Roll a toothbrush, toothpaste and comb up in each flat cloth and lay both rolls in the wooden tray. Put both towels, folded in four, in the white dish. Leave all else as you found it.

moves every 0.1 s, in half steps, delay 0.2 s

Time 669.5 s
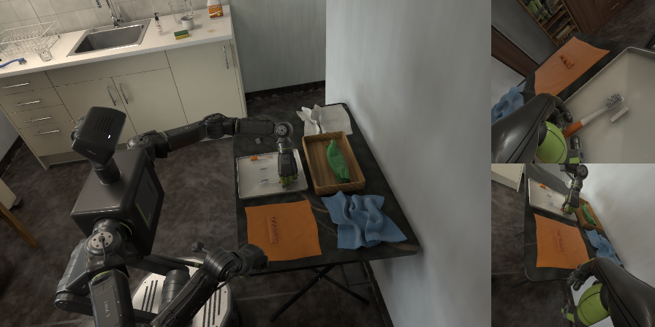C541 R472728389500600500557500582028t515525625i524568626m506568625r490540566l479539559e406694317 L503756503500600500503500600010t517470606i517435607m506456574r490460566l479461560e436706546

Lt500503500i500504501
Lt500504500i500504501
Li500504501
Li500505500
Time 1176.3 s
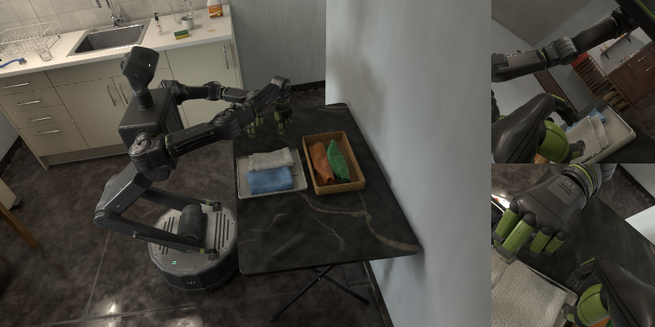C541 R505729554500583444500556583026t515527624i524566626m506568626r490540566l478539560e457680506 L474731557500570429500571570027t515474624i524433625m507432625r490460566l478461559e424725656

R500484465508500500500t500501500i500498500m500499500r500501500l501500500 L506482450514500500500t500496499i500502499m500502499r500500499
R500486465508500500500t501505499i500497500m500497500r500500499l500500499 L506484453514500500500t500498500i500501500m500501500r499500500
R500490462508500500500t500499500i500501500r500500501l500500501 L506488453514498500500t500496500i500502500m500502500r500500499
R502494460508500500500t500503500i500498500m500495500 L504492452514498500500i500503501m500503501r500500501e539470471
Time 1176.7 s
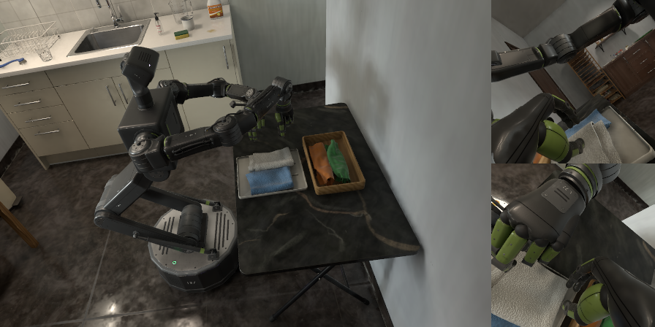C541 R506726546500586449500551586019t515530624i524563625m506566625r490540565l479539559e458679494 L475727546500578437500563578022t515472624i523435625m506434625r490460566l478461559e433719651

R502500458508500500500t500501500m500499500l501500500 L506498450516500501500t500497500i500503500m500504500e541468465
R503506456508500500500m500497500 L507504449517500499500m500501500r500499500e543466461
R504512455508500500500t500502500r500500499l500500499 L504510446520500499500m500502500r500499500
R503514456510500501500t500498500m500501500r501500500 L504516449520500499500t500498500i500502500m500501500r500500499
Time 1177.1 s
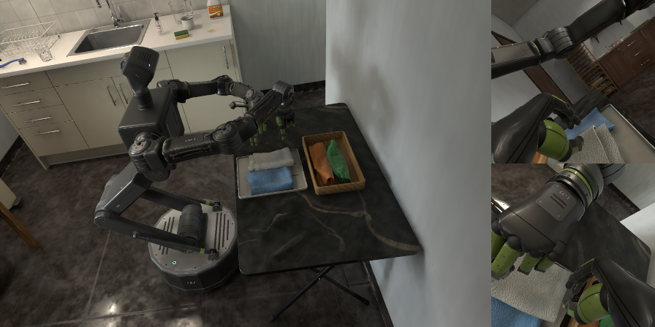C541 R507725538501589455500545589015t515532624i524561625m506562625r490540566l479539560e458680483 L477727536499584446500554584016t515469624i524438626m506438625r490460566l478461559e442713643

R502518463510500501500t500503499i500498499m500499499r500500499 L504518457520500499500t500501500i501500500m500499500r500501500
R501522473508502500500t500499500i501500500m500501500r500500501 L502520469518500498500t500497499i500502499m500502499
R498522484t500504500i500498500m500498500r499500500 L499524483t499500500i500499500m500501500
R497524492t500507498i499497499m500496499r500501498l500500498 L498526493504500498500
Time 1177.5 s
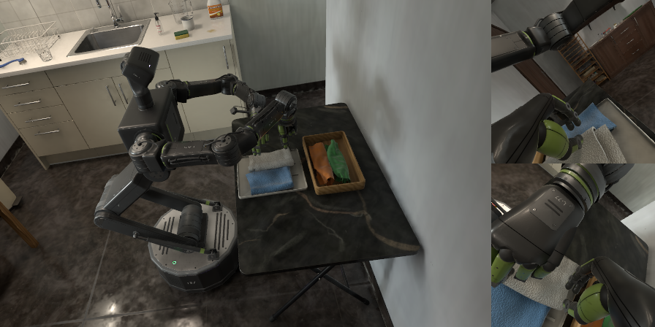C541 R508730530500592462500538592013t516533624i524560625m506561624r490540566l479539559e457685474 L478731526499592460500540592014t515468624i524440625m506438625r490460566l478461559e449707633

R497528497t501510497i499495498m500495498r500500497l501500497 L497530497t500501501i500499501
R500530497t499497501i500502501m500501501r500500501l500500501 L499532499
R500528497t499494502i501504501r500500502 L499530499
R499524499r500500502l500500502 L497526497
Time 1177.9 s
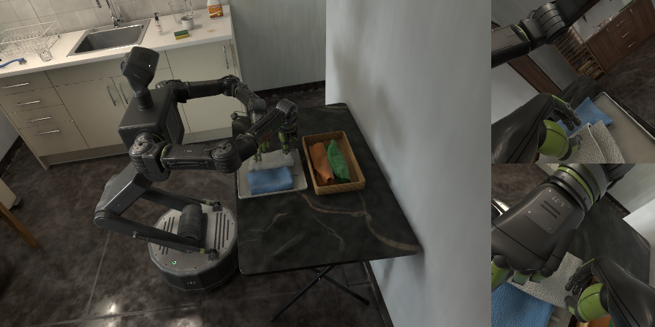C541 R508736528500593463500537593002t516540622i523556624m506557623r490540564l479539557e456688472 L478738524500593463500537593013t515467624i524439626m506439625r490460566l478461559e449710632

R497520497t500497501 L497520497
R497518497 L499518499
R499514499 L499516499
R499514499e500500500 L499516499
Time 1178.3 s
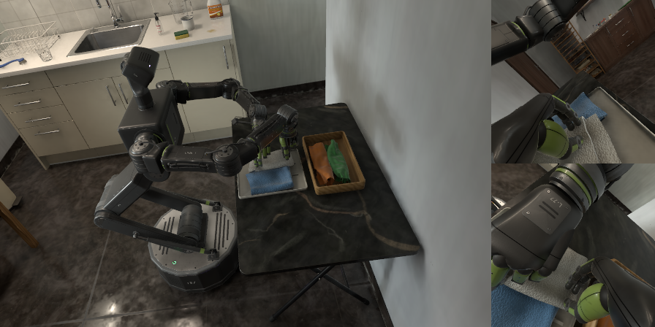C541 R508741527500593463501537593013t515533624i524561625m506561625r490540566l479539559e456691472 L478744524500593463500537593013t515467625i524439626m506439625r490460566l478461559e448713631

R499510499 L497512500
R497504500 L497508500
R497502500
Li500500499
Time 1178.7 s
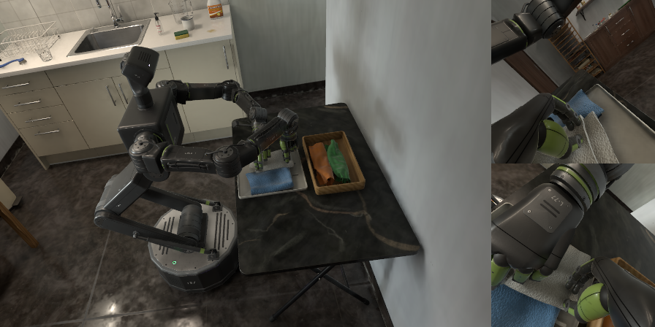C541 R508744527500593463500537593013t515533625i524561625m506561625r490540566l479539559e456691472 L478746524500593463500537593012t515466624i524439626m506439625r490460566l478461559e448714631

Lt500503500
hold
Lt500504501i500501500
Lt500503501i500499500
L497504500t500497499i500501499m500502499r500500499
Lt501493498i499504499m500505498r500500497l501500497
Lt501493498
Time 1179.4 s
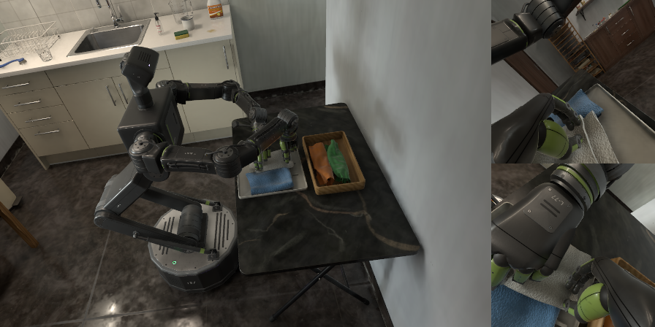C541 R508745527500593463500537593013t515533625i524561625m506561625r490540566l479539559e456691471 L478746524500593463500537593011t515465624i524438625m506439625r490460566l478461559e448714631

Lt501494498r500500497
Lr500500497l501499498
R499500501 Lt500497499l501499498
Lt500499501i500501500m500502500r500500497l501499498
Lt500500501r500500497l500500498
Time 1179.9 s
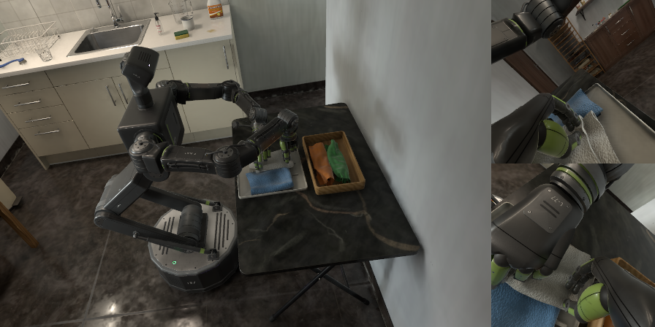C541 R508745527500593463500537593013t515533625i524561625m506561625r490540566l479539559e456692472 L478747524500593463500537593004t516460622i523441625m507441624r490460562l479460556e448715631

Lt500500501r500499498l500500498
Lt500501501l500499499
R497494500 L499498499t499502501m500501500r500498500l500500501
R497488500 L497494500r500499502l500500502
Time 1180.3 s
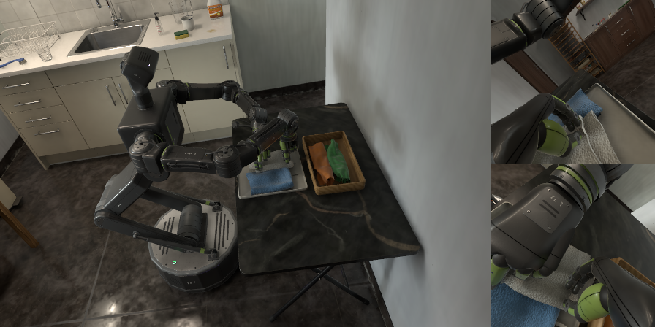C541 R508745527500593463500537593013t515532625i524561625m506561625r490540566l479539559e456692472 L478747524500593463500537593005t516461623i523441625m507442625r490460559l479460553e448715631

R499482499 L497488500t499502500r500500503l500501503
R500478500 L499482501r500501503
R499476501 L499478501t500502500i501500500r500500503l500501502e506484500
R497474503 L499476501l501500502
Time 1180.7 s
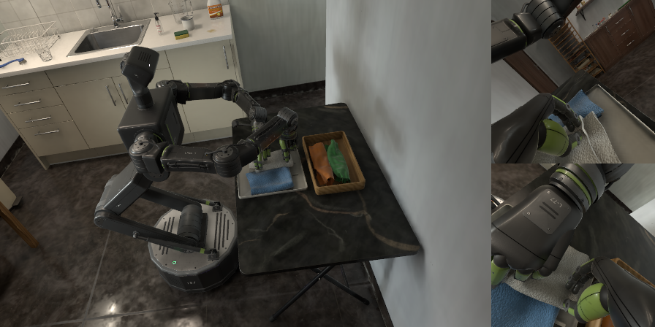C541 R508742527500593463501537593013t515533625i524561625m506561625r490540566l479539559e456690472 L478745524500593463500537593006t515463624i523442625m507442625r490459561l478460556e448713631

R497472503t500497500i500503500m500504500 L499472501497500500500t500502500i500499500m500499500
R496470504499500501500 L497470506t500503501i500497501m500497501r500500502l500500502
R496466507497500500500m500503500 L498466511494500500500t500506501i500495501m500494501
R496462513497500500500 L496462516493500499500m500494500
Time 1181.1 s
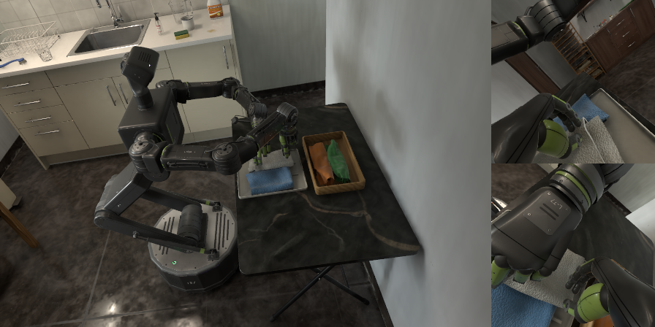C541 R508736528500593462500538593018t515531625i524563625m506564625r490540566l479539559e456688473 L478739524500592462500538592009t515465624i524441625m507441625r490459564l479460558e449711632

R495460514497500500500 L495460520494500500500t500504500i500497500r500501501l500500501
R493460519497500500500 L494460524494500500500
R492462520496500499500t500490500i500510500m500510500 L494462527494500500500t500510500i500490500m500490500
R492466523496500499500 L494464533494500500500t500511500i500490500
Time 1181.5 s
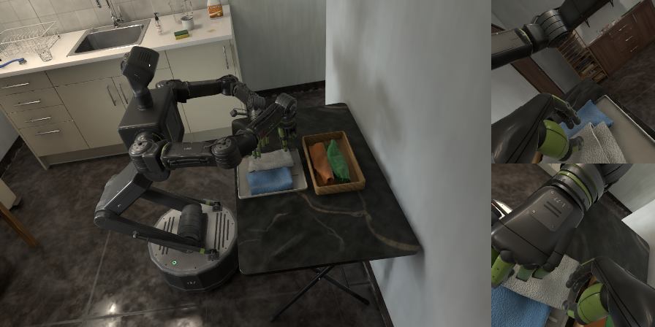C541 R507728531500592460500540592020t515530625i524564625m506564625r490540566l479539559e457683476 L478731529500590457500543590019t515470624i524436626m507436625r491460565l478461559e447709637

R491466530497500500500t500491500 L491466538494500500500i500491500e481494535
R490468537497500500500 L487468546493500502500e476494540
R488468541497500500500 L486466556492500500500e469496545
R484470546497500500500 L483468561494500500500
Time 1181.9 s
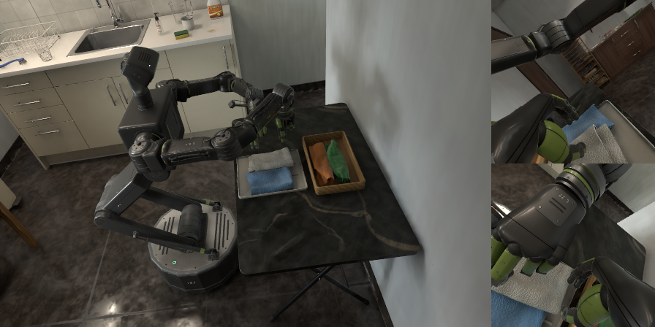C541 R506721538500591458500542591039t515520625i524574625m506574626r490540566l479539559e457679483 L476724537500588453500547588039t515480624i524426626m507426625r491460566l478461559e443708645

R488476536497500500500 L486476547497500500500
R495488517 L494490521
R499496501 L499498501
hold
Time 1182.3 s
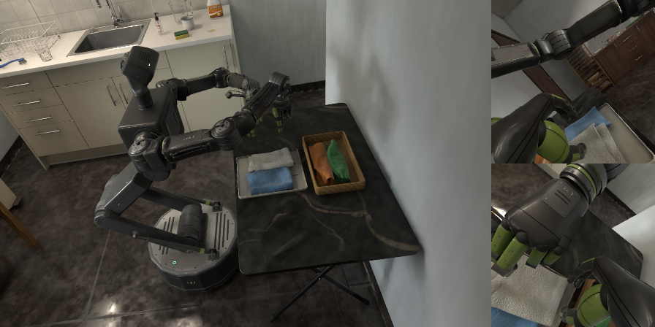C541 R504716545500590456500544590040t515519625i524574625m506574626r490540566l479539559e458676490 L474719547500587450500550587040t515481624i524426626m507426625r491460566l478461559e437707652

hold
hold
R489486476506506497500t500495500i500505500m500505500 L492486520503494503500t500505500i500495500m500494500
R483474454508514494500t500485500i500515500m500515500e492488427 L487476537507490504500t500515500i500485500m500485500
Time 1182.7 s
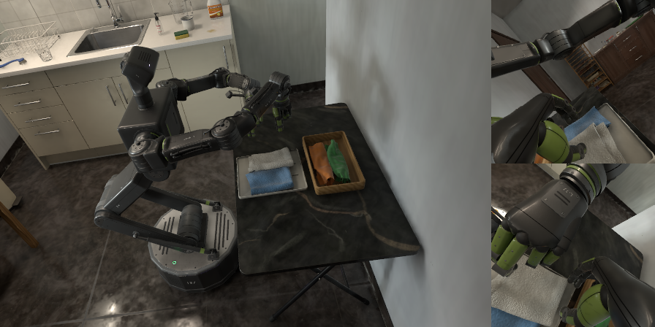C541 R504717545500590456500544590040t515519625i524574625m506574626r490540566l479539559e457676490 L474719547500587451500549587040t515481624i524426626m507426625r491460566l478461559e437707652

R478468441511518494500 L486470541509488505500
R477470443511518494500 L486472541509488505500
R479474444511518494500 L487474543510488507500
R479476444511518494500 L488476541510488507500
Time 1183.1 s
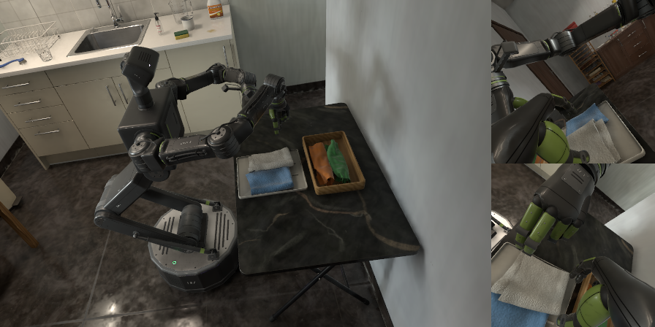C541 R500711534499593463513537592068t515506625i524588625m506589626r490540566l479539559e455674472 L471714556501590455491544589068t515495624i524411626m507412625r491460566l478461559e431702659

R477478440511516494500 L488478539509488505500e475472523
R477480440511516494500 L485480536509488505500e475472521
R476484438511518494500 L485482533510488507500e478476518
R475488436511518494500t500494500i500506500m500506500 L487486532510488507500t500506500i500494500m500494500
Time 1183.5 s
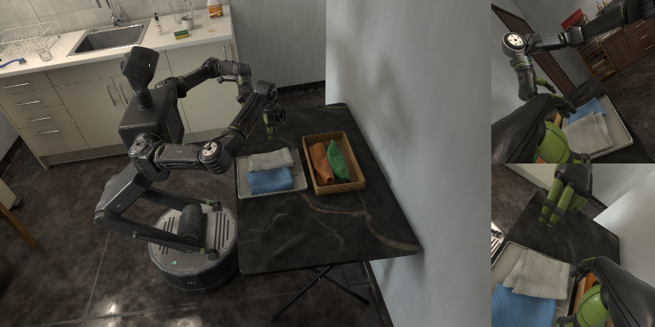C541 R496707522500596471526528592070t515504625i524589625m506589626r490540566l479539559e449675455 L469710565501592462480537591070t515496624i524411626m507411625r491460566l478461559e426696665

R474492434508520497500t500484498i500517499m500517499 L488488530510484504500t500516499i500484499m500482500
R474492434507522498500m500516499 L488488527510482504500
R474494434507522498500m500511500 L487490526510484504500
R473494433507522498500 L487490526510484504500t500503499i500498499
